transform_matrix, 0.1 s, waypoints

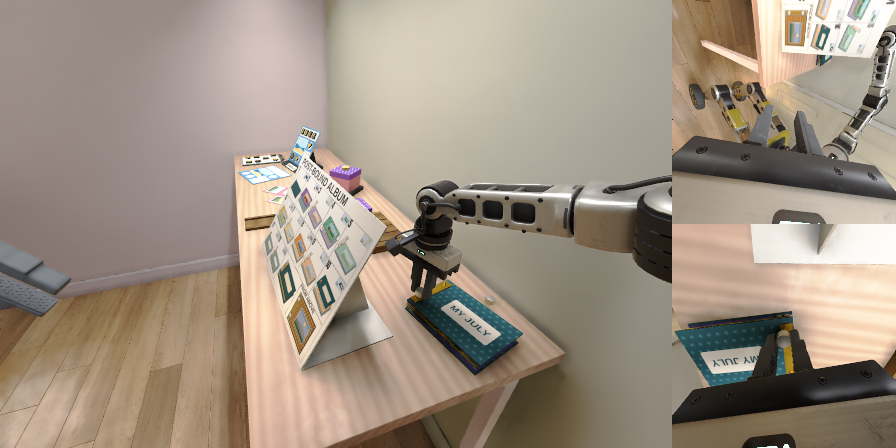R 561 -232 860, 0 0 -100, 86 51 0, 19. L 380 277 1067, -4 -73 -68, -3 -68 74, 30. Base. Camera 130 -8 1276, 87 -8 -49, -9 -100 0
right matrix: -0.510 0.860 -0.002 0.561 0.860 0.510 -0.004 -0.232 -0.002 -0.004 -1.000 0.860; gripper: 0.019
left matrix: 0.999 -0.026 -0.037 0.380 -0.045 -0.677 -0.735 0.277 -0.006 0.735 -0.678 1.067; gripper: 0.030
base: 0.000 0.000 0.000

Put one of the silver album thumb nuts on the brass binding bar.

right matrix: -0.919 0.395 -0.002 0.565 0.395 0.919 -0.003 -0.232 0.001 -0.003 -1.000 0.860; gripper: 0.000
left matrix: 0.999 -0.019 -0.041 0.380 -0.043 -0.679 -0.733 0.276 -0.014 0.734 -0.679 1.067
